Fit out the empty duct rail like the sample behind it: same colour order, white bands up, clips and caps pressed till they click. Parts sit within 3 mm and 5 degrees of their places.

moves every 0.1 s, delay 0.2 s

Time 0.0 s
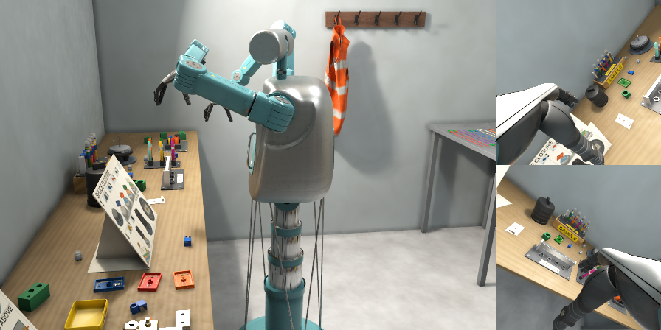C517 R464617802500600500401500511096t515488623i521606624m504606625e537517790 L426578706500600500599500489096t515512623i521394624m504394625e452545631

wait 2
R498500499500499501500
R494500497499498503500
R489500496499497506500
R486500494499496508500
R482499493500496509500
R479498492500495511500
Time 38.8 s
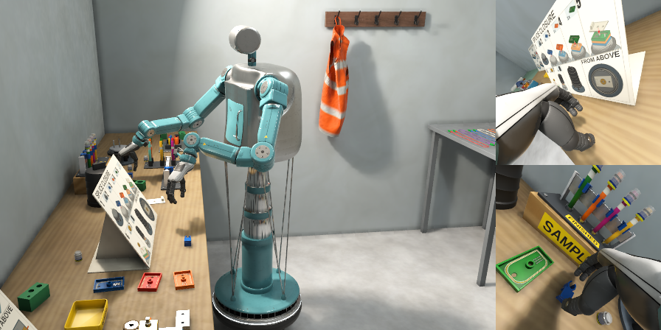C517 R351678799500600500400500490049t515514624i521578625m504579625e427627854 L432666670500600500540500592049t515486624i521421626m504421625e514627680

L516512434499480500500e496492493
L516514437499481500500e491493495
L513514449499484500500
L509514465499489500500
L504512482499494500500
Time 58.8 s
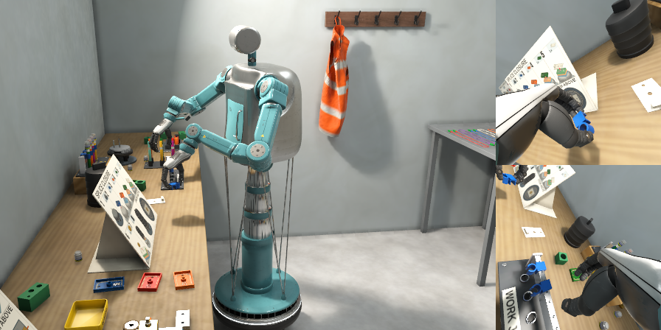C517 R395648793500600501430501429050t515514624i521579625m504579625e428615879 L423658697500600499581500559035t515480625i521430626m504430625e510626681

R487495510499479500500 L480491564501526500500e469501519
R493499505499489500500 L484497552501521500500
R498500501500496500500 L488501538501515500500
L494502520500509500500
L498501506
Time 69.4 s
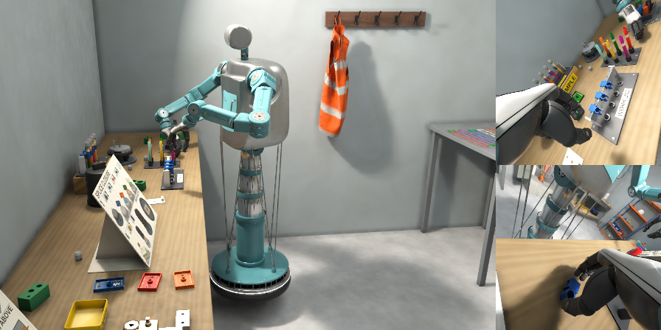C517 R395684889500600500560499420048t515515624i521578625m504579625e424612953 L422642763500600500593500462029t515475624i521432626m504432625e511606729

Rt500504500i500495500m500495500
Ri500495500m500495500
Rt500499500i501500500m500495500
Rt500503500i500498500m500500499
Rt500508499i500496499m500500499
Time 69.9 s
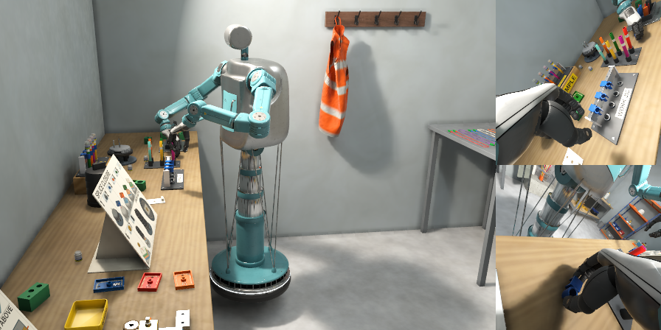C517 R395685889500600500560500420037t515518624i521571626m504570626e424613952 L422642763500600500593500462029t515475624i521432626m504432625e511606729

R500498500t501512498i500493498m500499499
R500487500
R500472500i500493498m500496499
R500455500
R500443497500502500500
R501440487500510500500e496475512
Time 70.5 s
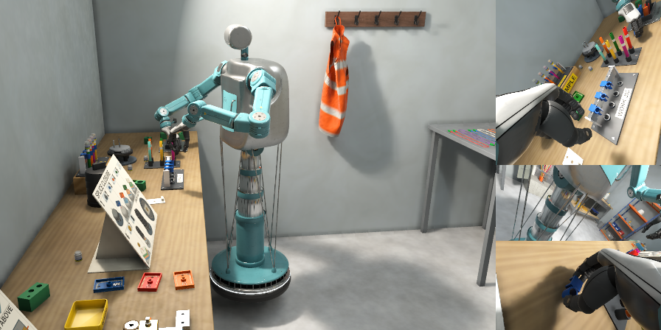C517 R395679889500600500560500420035t515521624i521571625m504571625e424610954 L422642763500600500593500462029t515475624i521432626m504432625e511606729

R502445476500519500500e496479508
R503458466500527499500
R503471459500532499500
R503482455500534500500
R504489454500535500500
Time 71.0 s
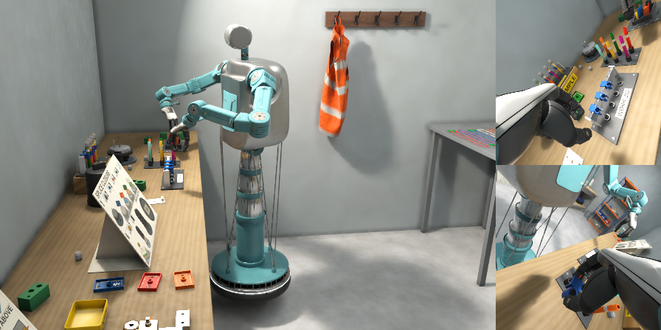C517 R396651880500600501538501408035t515520624i521570625m504570625e422599960 L422642763500600500593500462029t515475624i521432626m504432625e511606730

R504494454499535500500
R504497454499536500500
R503501455499536500500
R503504455499536500500
R503506455499536500500
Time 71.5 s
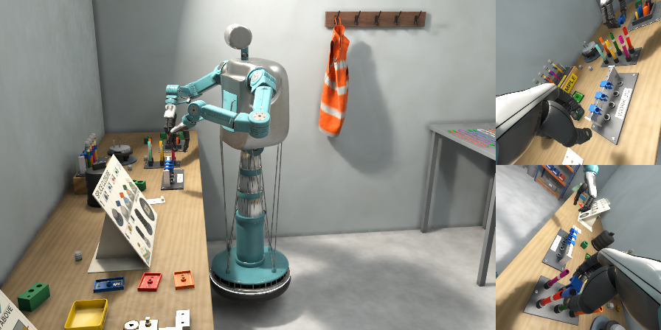C517 R398645855500600501476501403035t515520624i521570625m504570625e417608948 L422642763500600500593500462029t515475624i521432626m504432625e511606730

R503508454500536500500
R503511455500535500500
R503513455500535500500
R504517455501535500500
R504520457501534500500
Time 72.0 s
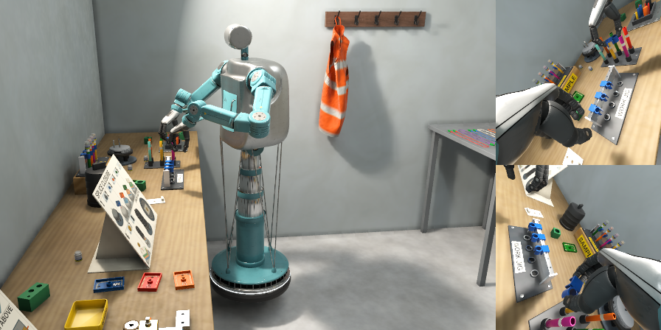C517 R399648831501600499422500438035t515520624i521570625m504570625e416624916 L422642763500600500593500462029t515475624i521432626m504432625e511606730

R504523467501527501500
R503524478501518501500
R501519490500509500500
R501512497500503500500
R500507500
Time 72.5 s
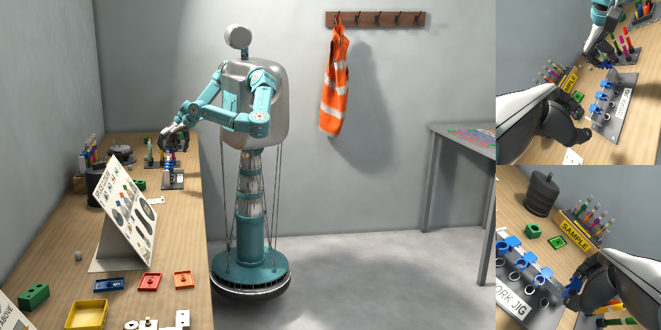C517 R401658811500600500401500486035t515520624i521570625m504570625e425629886 L422642763500600500593500462029t515475624i521432626m504432625e511606730

R500504501e497499501
R500502501
L500500500
hold
hold
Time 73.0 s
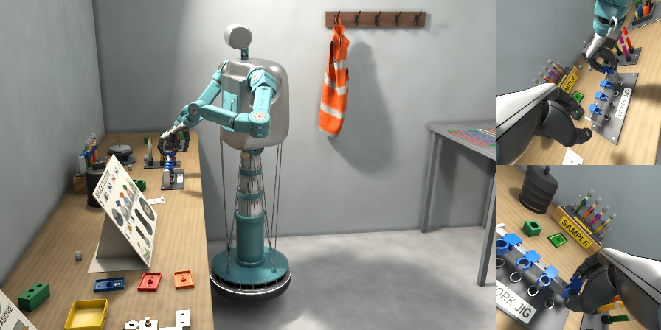C517 R401661810500600500401500489035t515520624i521570625m504570625e426629885 L422642763500600500593500462029t515475624i521432626m504432625e511606730

R500502499500496499500
R500504498500492498500
R500503499500494498500
R500502500
R500504500
R500507500
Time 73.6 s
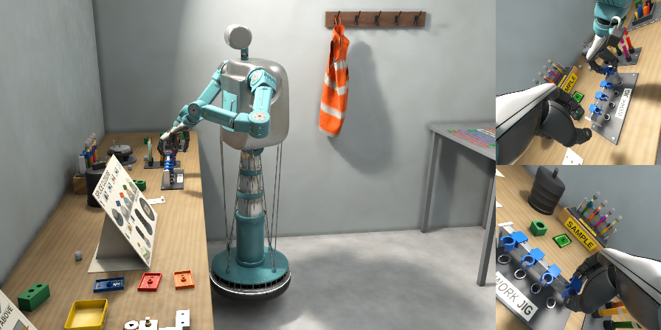C517 R401663810502600500402502481035t515520624i521570625m504570625e425629886 L422642763500600500593500462029t515475624i521432626m504432625e511606729

R500509500
R500511500
R500509500
R500506500
R500503500
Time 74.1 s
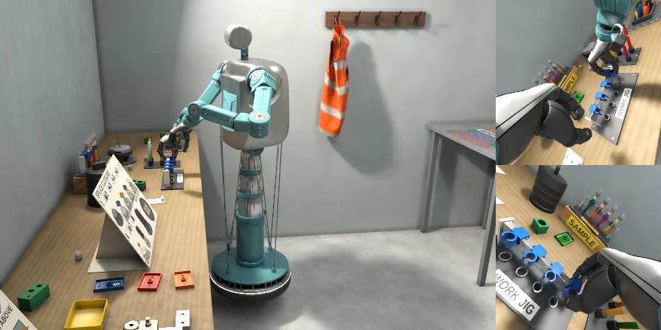C517 R401666810502600500402502481035t515520624i521570625m504570625e426630887 L422642763500600500593500462029t515475624i521432626m504432625e511606729

hold
hold
R500505500t501521495i499487497m500494498
R499509500t503535489i499478494m500489497
R499511500t505543482i499473490m501486495
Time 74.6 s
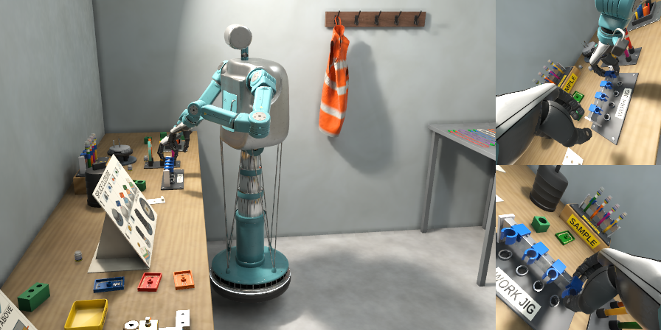C517 R401668810502600500402502481035t515520624i521570625m504570625e427630887 L422642763500600500593500462029t515475624i521432626m504432625e511606730

R499514500t505543482i499474491m501487496
R499516500i499473490m501487496
R499516500
Rt506543482
R500516501
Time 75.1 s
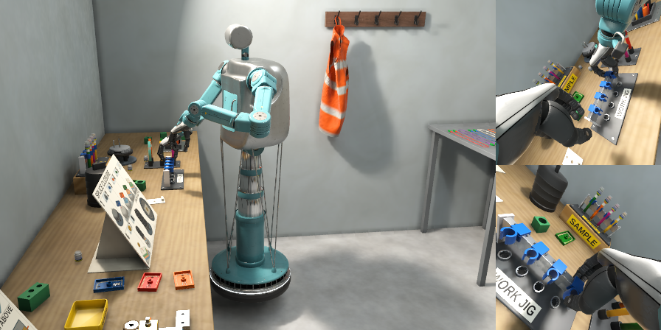C517 R401669809501600499402501481031t514521624i519567624m504567623e427631887 L423642764500600500593500462029t515475624i521432626m504432625e511606730

R500516501
hold
R500515501
R501510501
R502505501
R502501501
R501498501
R501498501
hold
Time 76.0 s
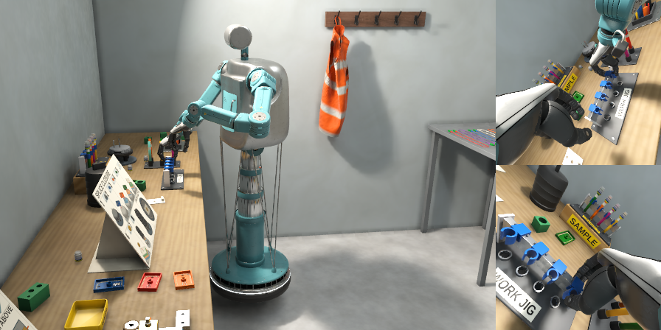C517 R401668809502600500402502481031t514522624i518568625m504568624e427631887 L422642763500600500593500462029t515475624i521432626m504432625e511606729

hold
R501500500t502523494i501485496m500493498
R501501500t500499500i500499500m500499500
Ri500501500m500501500
R501500500t500499500i499501500m500501500
R501499500t500499500i499501500m500502500
R501495501t500498500i499502500m500502500
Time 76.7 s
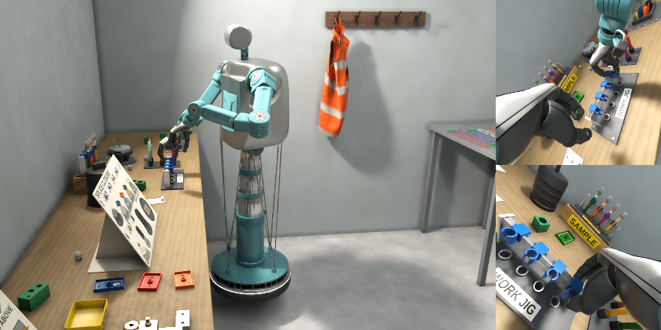C517 R401668810502600500402502481036t514519624i519570625m504570625e427631887 L422642763500600500593500462029t515475624i521432626m504432625e511606729

R500485502500499500500t500492500i501509500m500509500
R498474506500497500500t501507499i503496499m500498499e488492505 L499500503t500498500i500503499m500503500
R494468521500490500500t503525495i502483497m500490498 L495500514t500496500i500504499m500501500
R490468537500482500500t504541487i501471492m500483496 L490499530500501500500t501485496i499511497m500505498
R486472551500477500500t500498501i501502501m500500501 L483499548t500499500i499500500m500501500
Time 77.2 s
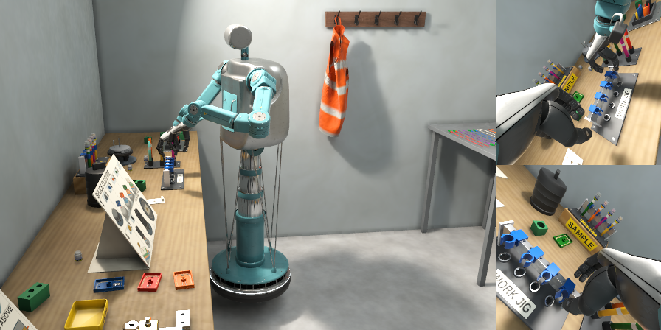C517 R401660812502600500403502477039t515519624i520573625m504574625e425629888 L422642764500600500593500462026t515475624i521433625m504433625e510606730

R484477557500475500500t498485505i501511503m500505502 L479499560t501490498i500506499m500505499
R484481560500475500500e488479577 L477499564t500505502i500495502m500499501
R485484561500476500500e494472579 L478499565t500497500i500503500m500501500
R485487562500478500500t500498500 L478499565500501500500t499506502i500496501m500498501
R484489562500480500500 L478500565
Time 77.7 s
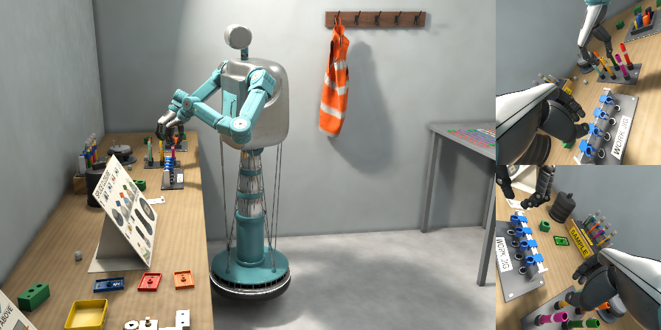C517 R393647840501600500421501439029t515525624i522569625m504570625e415623921 L412642792500600500592500462015t516467623i521438625m504436625e492615740

R484489562500482500500 L477500565
R484491562500484500500 L477501565t500502500
R484493563500486500500 L478502565
R484494563500488500500 L478503565
R484495562500489499500 L478504565e471488550
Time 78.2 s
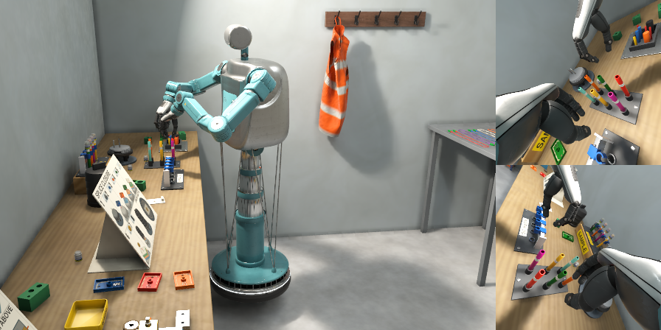C517 R385642873500600500446500416030t515524624i522569625m504570625e422602958 L399642828501600500592499461021t515471624i521435625m504435625e468620763

R484496562500491499500 L479506563500501501500e471476542
R484498562500494500500 L483509550e476473530
R485501559500496500500 L487511534e484478521
R489505547500497500500 L493511517e492487509
R492508533 L497509505e497494500
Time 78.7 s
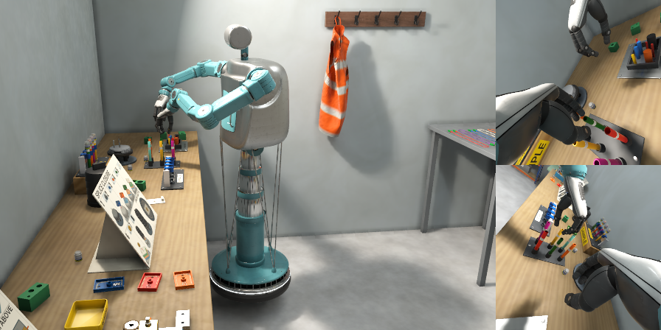C517 R376640907500600500460500408030t515524624i522569625m504570625e435576975 L389646859500600499592499460021t515472624i521435625m504435625e452611788

R496506516 L500507499e499497496
L500504498e499497496
R501500500 Le499498497
hold
R500500500
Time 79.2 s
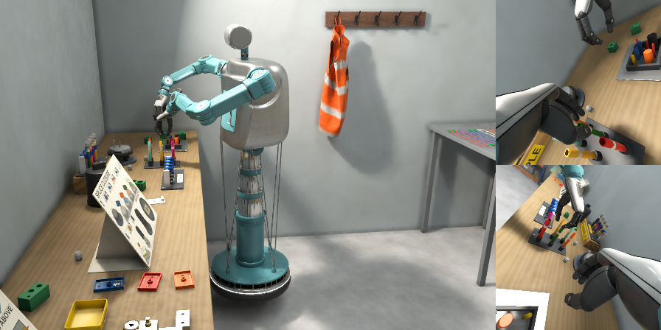C517 R373642919500600500462500408030t515524624i522569625m504570625e437569976 L388649861500600500592500460021t515472624i521435625m504435625e449607790

hold
hold
hold
L500499500
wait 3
L492496494500499500500e496491497
L485493490501498500500e493483495
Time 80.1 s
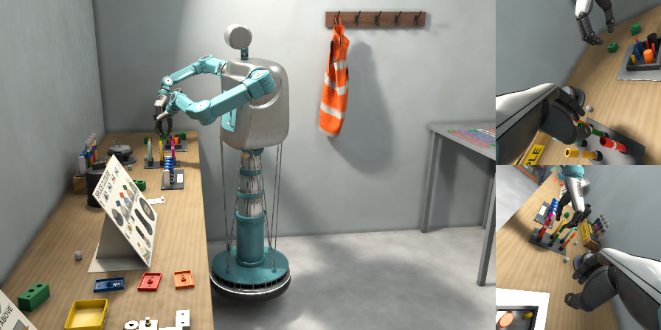C517 R373642919500600500462500408030t515524624i522569625m504570625e437569976 L388649861500600500592500460021t515472624i521435625m504435625e449606789

L487497492e494486496
L495504497e497493498
L500505499e498496499
L500503500e498496499
L500502500
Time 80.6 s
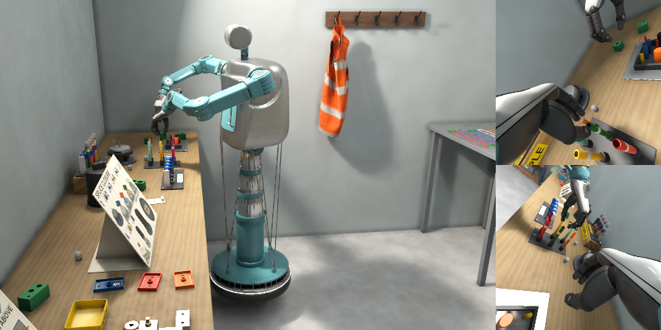C517 R373642919500600500462500408030t515524624i522569625m504570625e437570976 L383648858500600501592500462021t515472624i521435625m504435625e447601788

hold
hold
hold
L501509500
L501518500
